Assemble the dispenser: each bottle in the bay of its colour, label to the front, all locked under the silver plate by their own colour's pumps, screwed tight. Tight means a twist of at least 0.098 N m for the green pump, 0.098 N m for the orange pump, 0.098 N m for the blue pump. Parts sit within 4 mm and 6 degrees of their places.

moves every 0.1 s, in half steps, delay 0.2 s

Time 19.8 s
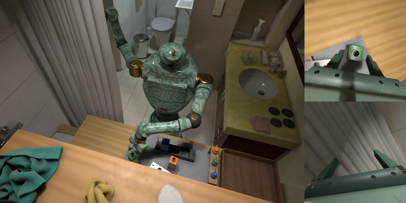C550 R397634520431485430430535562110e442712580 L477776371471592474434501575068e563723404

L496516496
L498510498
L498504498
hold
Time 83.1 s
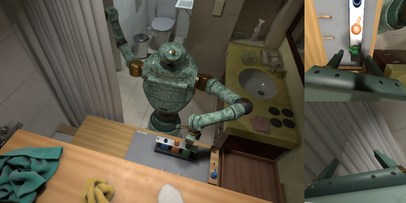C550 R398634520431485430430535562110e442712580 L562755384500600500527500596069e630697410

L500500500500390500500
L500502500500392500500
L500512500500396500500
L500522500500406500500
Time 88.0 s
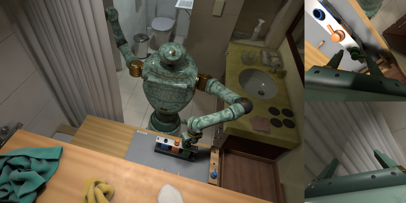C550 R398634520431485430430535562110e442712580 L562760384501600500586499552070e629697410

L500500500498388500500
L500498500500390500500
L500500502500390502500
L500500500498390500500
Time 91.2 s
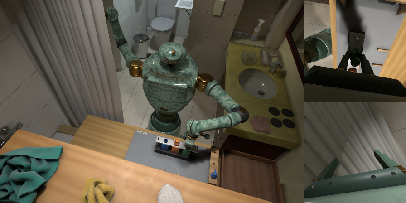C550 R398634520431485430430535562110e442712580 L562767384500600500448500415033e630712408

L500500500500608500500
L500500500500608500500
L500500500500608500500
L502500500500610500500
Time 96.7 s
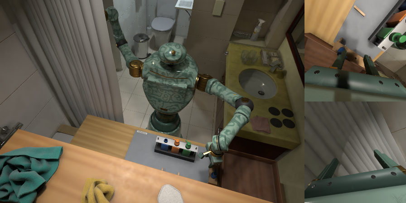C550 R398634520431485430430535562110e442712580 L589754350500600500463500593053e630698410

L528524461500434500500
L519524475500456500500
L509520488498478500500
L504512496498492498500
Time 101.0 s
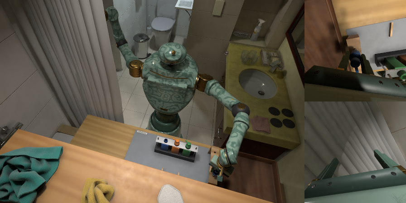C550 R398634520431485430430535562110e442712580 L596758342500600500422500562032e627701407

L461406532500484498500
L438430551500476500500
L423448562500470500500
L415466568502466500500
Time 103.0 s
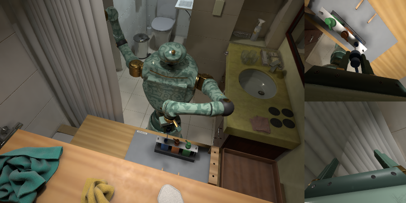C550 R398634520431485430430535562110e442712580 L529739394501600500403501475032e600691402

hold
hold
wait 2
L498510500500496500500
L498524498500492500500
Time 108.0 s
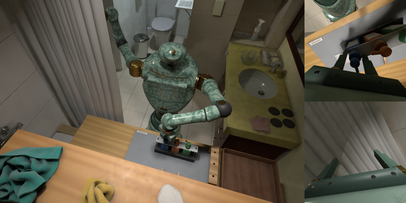C550 R398634520431485430430535562110e442712580 L528767393499600500563500422046e597693402

L500454502502426500500
L502448500500404500500
L502454500500392500500
L500466500502388500500
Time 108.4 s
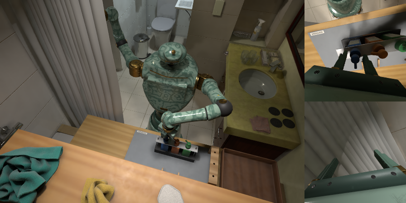C550 R397634520431485430430535562110e442712580 L528761394499600500587501451046e598689403

L500482500502386500500
L500494500502386500500
L500500502502386500500
L500500502500386500500
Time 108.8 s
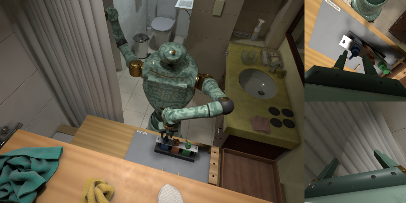C550 R397634520431485430430535562110e442712580 L528755394499600500592501539046e599688403

L500500500500386500500e498500500
L500500500500386500500
L500500500500386500500
L500500502502386500500
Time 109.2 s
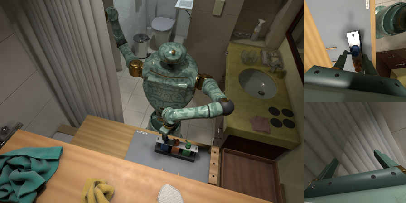C550 R398634521431485430430535562110e442712580 L528755394499600500544501590046e599689403

L500510500502386500500
L500524500500386500500
L500538500500390500500
L502546500500398500500
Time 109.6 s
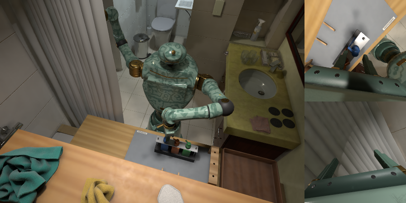C550 R398634521431485430430535562110e442712580 L528756394499600500465500594046e599692402

L502542500500422500500
L500532502500448500500
L500516502500474500500
L500504500500490500481
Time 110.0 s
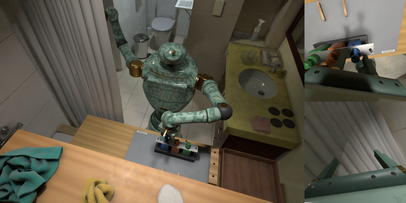C550 R398634520431485430430535562110e442712580 L528765394499600499414500551046e599698400

hold
hold
hold
L500500500500504500500
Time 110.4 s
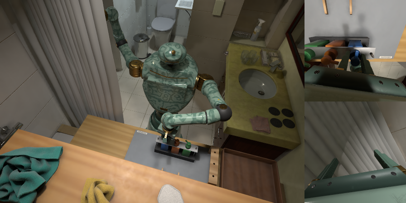C550 R398634520431485430430535562110e442712580 L528766394499600499412500547032e599699400

L500500500500520500500
L500500500500542500500
L500500502500572500500
L500500502498596502500
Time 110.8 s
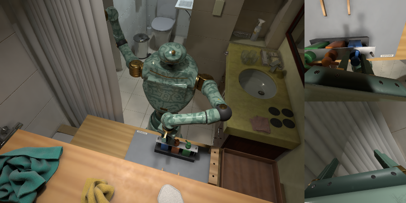C550 R398634521431485430430535562110e442712580 L528766394499600499419500559032e599698400

L500500500498610502500
L502500500500614500500
L500500500500614500500
L500500500498614500500
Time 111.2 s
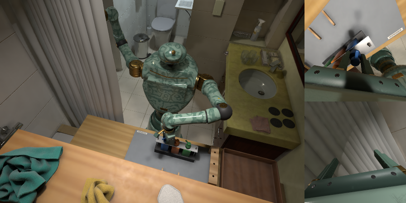C550 R398634521431485430430535562110e442712580 L528766394499600500480500598032e599696401

L500500500498614500500
L500500500498614500500
L500500500498614500500
L500500500500614502500
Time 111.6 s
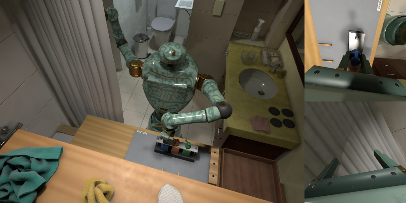C550 R398634520431485430430535562110e442712580 L528766394499600500558501582032e598694401

L500500500500614502500
L500502500498616500500
L500502500498614500500
L500502500500614502500
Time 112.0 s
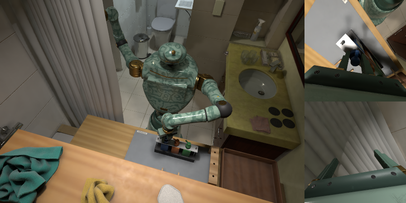C550 R398634521431485430430535562110e442712580 L528766394500600500600500503032e597692402

L500502500500610502500
L500502500500602502500
L500502502498578502500
L500502502500552502537
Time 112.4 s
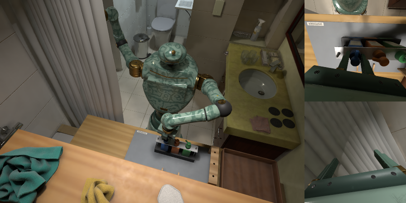C550 R398634520431485430430535562110e442712580 L528766394500600500580500440032e597691402

L500500500500526502500
L500500500
L500498500500500500500
hold
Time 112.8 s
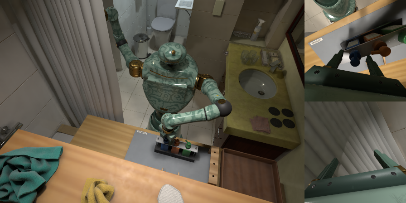C550 R397634520431485430430535562110e442712580 L528767394499600500563500422069e597691402

hold
hold
L500490502
L500476502500498500500
L500462500500484500500
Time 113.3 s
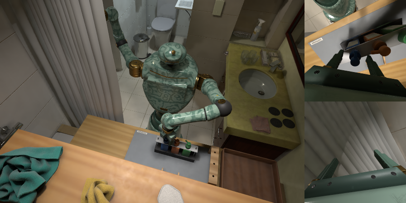C550 R397634520431485430430535562110e442712580 L528766394500600500563500422069e597691402

L500454500500466500500
L500458500500438500500
L500466500500414500500
L502482500500402500500e500486506
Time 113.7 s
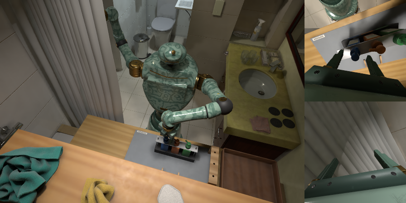C550 R397634520431485430430535562110e442712580 L528759394499600500575500434069e598687404

L502494500500398500500e502492504
L500498500500396498500
L500500500500396500500
L500500500500396500500
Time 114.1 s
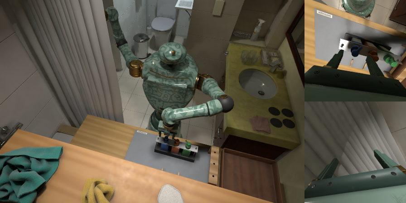C550 R397634521431485430430535562110e442712580 L528755394499600499600501498069e598685404

L502500502500396500500
L500498502500396500500
L500500500500396500500
L500512500500398500500
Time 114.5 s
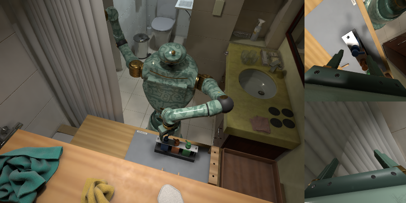C550 R398634520431485430430535562110e442712580 L528755394500600499574500567069e598686404

L502524500500398500500
L502538502500402500500
L500544500500410500500
L500542500500432500500
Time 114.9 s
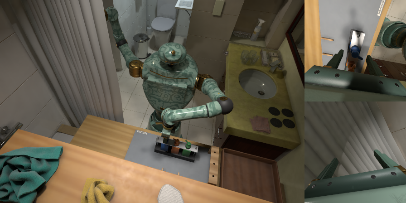C550 R397634520431485430430535562110e442712580 L528759394500600500510500599069e598690403

L500532500500456500460
L500516500500478500460
L500506502500492500467
hold
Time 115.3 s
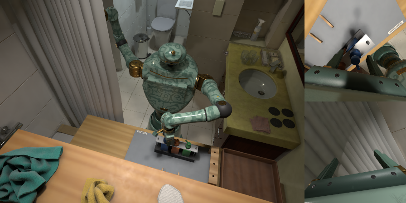C550 R397634520431485430430535562110e442712580 L528767394500600500468500595045e597694401

L500500502500504500500
L500500500500518500500
L500500500500536500500
L500500500500562500500
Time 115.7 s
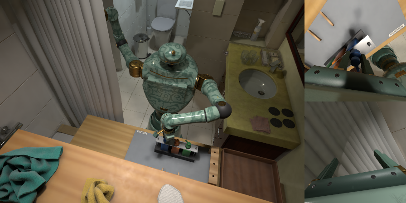C550 R398634520431485430430535562110e442712580 L528767394500600500468500595033e597694401

L500500500500584500500
L500500500500598500500
L500500500500602502500
L500500502500604502500
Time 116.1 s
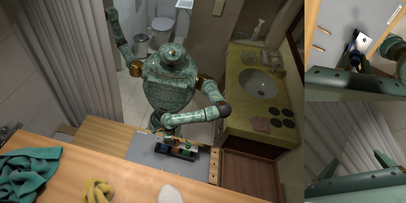C550 R398634520431485430430535562110e442712580 L528767394501600499525500597033e597693401

L500500502500604500500
L500500502500604500500
L500500500502604500500
L500500502502604500500
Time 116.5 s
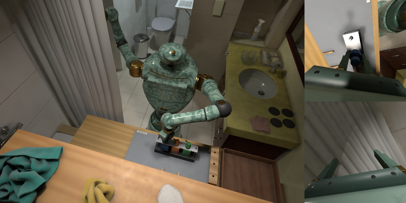C550 R398634520431485430430535562110e442712580 L528767394500600499578501562033e597692402

L500500502500604500500
L502500502500604500500
L502500502502602500500
L502500502502598500500
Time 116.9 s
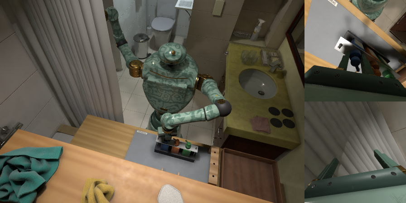C550 R397634520431485430430535562110e442712580 L528767394500600499599500483033e596691402

L500500502502590500500
L500500502500568500500
L500500502500544500537e498494502
L500500500502522500500
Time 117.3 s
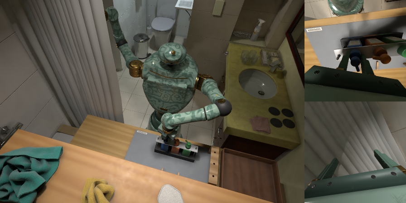C550 R398634520431485430430535562110e442712580 L528767394499600499573500432033e596690402

L500500500
hold
hold
hold
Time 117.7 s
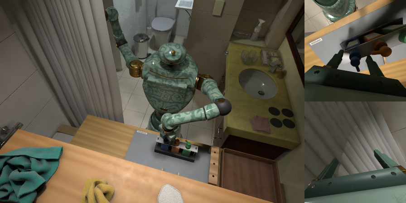C550 R397634520431485430430535562110e442712580 L528767394500600500563500422070e596689403

L502488500
L502474500500498500500
L500460500500484500500
L500452500498464500500
L500456500500436498500
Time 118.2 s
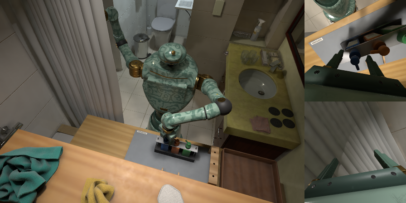C550 R398634520431485430430535562110e442712580 L528764394499600500564500423070e597687403

L500466500500412500500
L500482500500400500500
L502494502500396500500
L500500502502394500500
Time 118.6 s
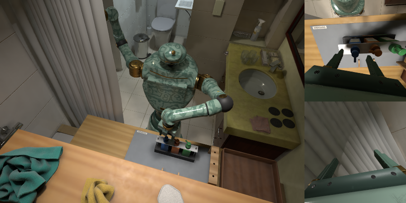C550 R397634520431485430430535562110e442712580 L528756394499600499593500464070e598684405

L500500500502394500500e496498500
L500500500500394500500
L500500500500396500500
L502500502500394500500
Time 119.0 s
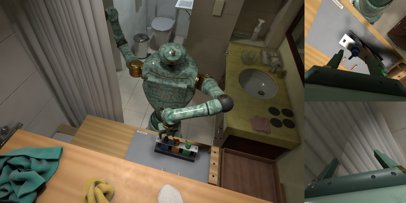C550 R397634520431485430430535562110e442712580 L528755394500600500589500546070e597684405

L502500500500394500500
L500500500500394500500
L500500502500394500500
L500510502500394500500
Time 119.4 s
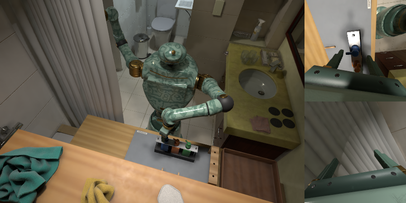C550 R398634520431485430430535562110e442712580 L528756394500600500541500591070e598685405

L500522500502396500500
L500538500502400500500
L500546500500408500500
L500542500500430500500
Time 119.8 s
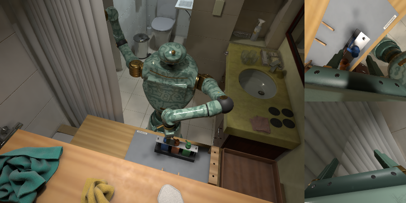C550 R398634520431485430430535562110e442712580 L528760394499600501460499592070e598688403

L500530500500454500460
L500516500500476500460
L500506500500492500467
hold
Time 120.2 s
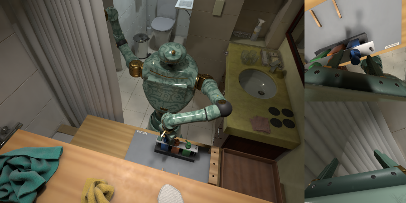C550 R398634520431485430430535562110e442712580 L528767394499600501430499571045e597693402

hold
hold
L502500502500518500508
L502502502498538500500
L500502500500564500500
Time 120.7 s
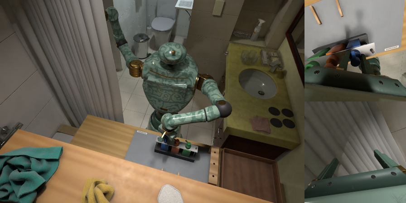C550 R398634520431485430430535562110e442712580 L528767394499600501430499571033e597692402

L500504500500586500500e492492502
L500504500500600500500
L500506500500606500500
L500506500500606500500
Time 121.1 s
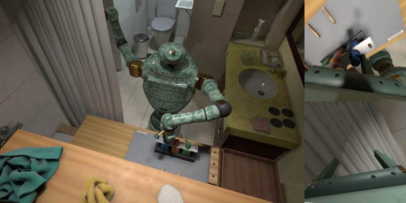C550 R398634521431485430430535562110e442712580 L528767394500600500472499596033e596691402

L502508500500606502500
L502510500500606502500
L500510500500606502500
L500510500500606502500
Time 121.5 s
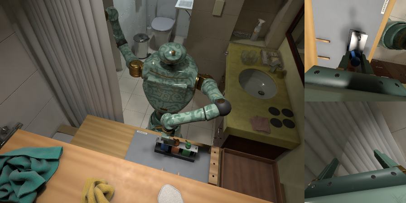C550 R398634521431485430430535562110e442712580 L528767394500600500554500584033e596690402

L500510500500606502500
L500512500500602502500
L500512500500592502500
L500512500500572502500
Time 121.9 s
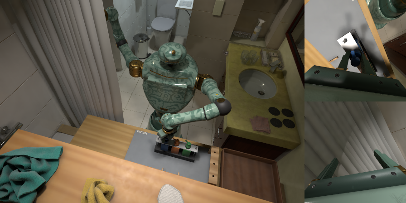C550 R398634521431485430430535562110e442712580 L528767394500600500594500535033e596689403

L502512502500548500508
L502510500500526500500
hold
hold
